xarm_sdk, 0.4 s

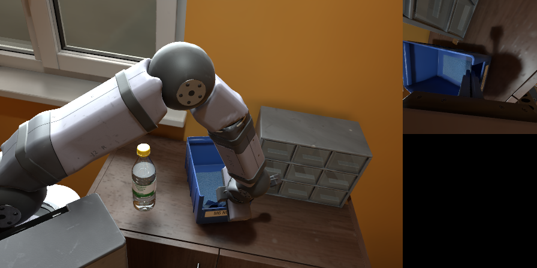R 55 -466 35, 44 -23 -87, -78 38 -49, 2. Camera -328 -14 738, 59 -52 -62, -59 -80 10
arm.set_servo_cartesian([54.9, -466.3, 35.4, -150.4, -1.0, -116.2])
arm.set_gripper_position(16)

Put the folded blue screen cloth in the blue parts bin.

arm.set_servo_cartesian([53.5, -465.7, 33.7, -150.3, -1.0, -116.2])
arm.set_gripper_position(27)
